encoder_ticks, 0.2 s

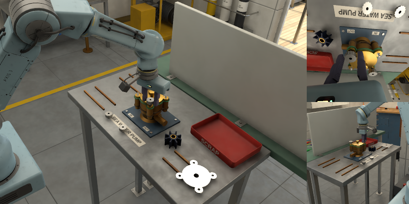R joints 41 30 30 95 -36 69 -42, 543 -178 118, 1 0 -100, -29 96 0, 34. Torso joints 477. Base. Camera 31 -811 717, 52 61 -60, 78 -63 4
2513,2388,2387,3131,1640,2837,1571,34,477,0,0,2048

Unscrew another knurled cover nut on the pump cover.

2453,2387,2308,3110,1680,2842,1839,34,477,0,0,2048
